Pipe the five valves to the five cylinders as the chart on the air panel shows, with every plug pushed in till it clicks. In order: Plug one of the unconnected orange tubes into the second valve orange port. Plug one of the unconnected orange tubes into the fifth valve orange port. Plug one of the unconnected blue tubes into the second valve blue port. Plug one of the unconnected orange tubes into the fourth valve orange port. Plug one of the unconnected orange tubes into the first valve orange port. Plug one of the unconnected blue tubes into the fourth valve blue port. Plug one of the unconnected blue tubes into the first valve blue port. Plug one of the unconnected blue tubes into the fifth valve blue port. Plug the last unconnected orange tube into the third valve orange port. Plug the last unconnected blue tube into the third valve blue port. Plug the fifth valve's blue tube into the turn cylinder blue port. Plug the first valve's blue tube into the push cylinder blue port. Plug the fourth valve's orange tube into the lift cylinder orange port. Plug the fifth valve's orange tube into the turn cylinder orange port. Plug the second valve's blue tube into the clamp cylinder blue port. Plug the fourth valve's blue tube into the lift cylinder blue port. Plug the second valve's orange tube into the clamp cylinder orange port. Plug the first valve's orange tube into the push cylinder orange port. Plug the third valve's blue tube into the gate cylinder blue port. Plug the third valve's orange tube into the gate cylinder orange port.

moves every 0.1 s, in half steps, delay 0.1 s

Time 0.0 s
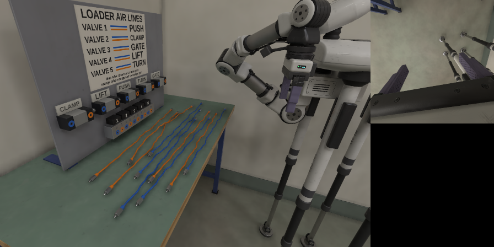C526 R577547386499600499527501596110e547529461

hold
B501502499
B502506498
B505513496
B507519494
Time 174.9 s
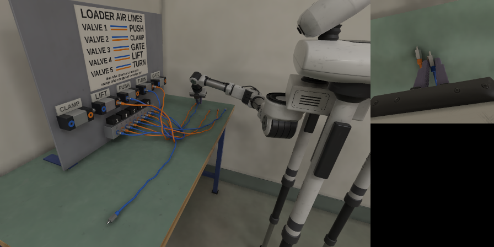C526 R527613581515586548595500470015e594580508

R467418449498482501500e504458500
R461416441500480500500e501456497
R460418437500478500500e495458498
R458426433497478499500e492468497
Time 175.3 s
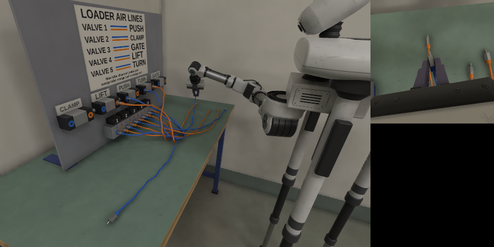C526 R519597569508586550599500484015e594572507

R455422430500478500500e488456497
R456428428500480500500e492440492
R453432427500480500500e490428487
R452434425498480501500e487426484
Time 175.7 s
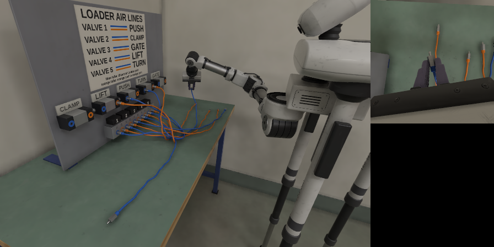C526 R510581554500586551600500499015e592560506

R452440420498478501500e481446486
R451446417498478501500e474464490
R447454412500478500500e466474491
R446460410500480500500e463478490
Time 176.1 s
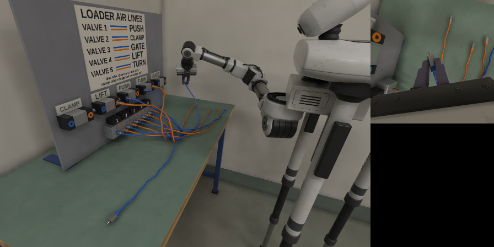C526 R499569536492586550599500515015e587551503

R447464407500480500500e460478489
R449470407499478498500e458480488
R446474406498478501500e455482487
R445478404498478501500e452484486
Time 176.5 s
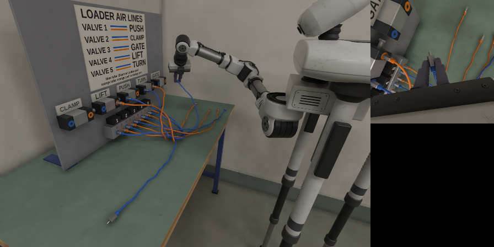C526 R487563517485587548595500530015e578547501

R447482403500478500500e452484484
R446484401500480500500e448486481
R446488401500480500500e445488478
R446492401500478500500e444488476
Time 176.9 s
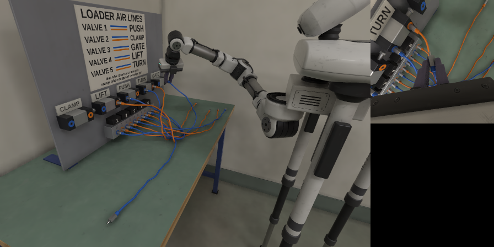C526 R476559496478586545590500545015e567543497

R446494401498478501500e443490474
R446496401498478501500e440492472
R446498401500478500500e440492467
R447500399500478500500e438492463
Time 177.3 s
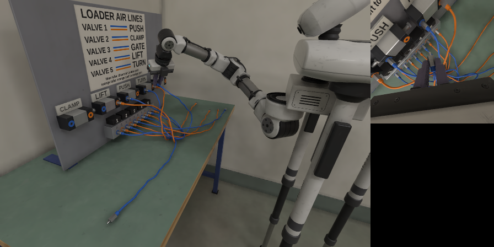C526 R464558475471587541581500558015e555541491

R447500399500480500500e439494461
R448500400498480501500e441494458
R446502401498478501500e442496456
R446502399500478500500e440502452
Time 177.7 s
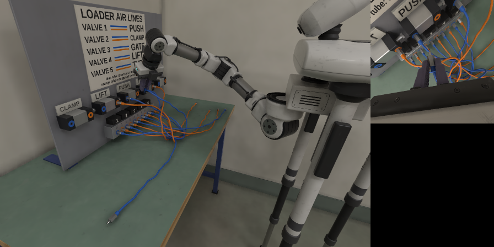C526 R453559454465587535571500570015e542540482

R447502399501478502500e434512448
R446504401501478502500e437512445
R446504401500478500500e443506440
R446506399500478500500e447502433
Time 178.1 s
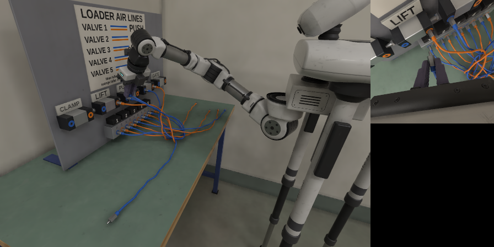C526 R441559433460587530559499581015e529542469

R444506400498478501500e449504433
R443510403499480503500e452506429
R443514403499480503500e456508428
R441520408501480502500
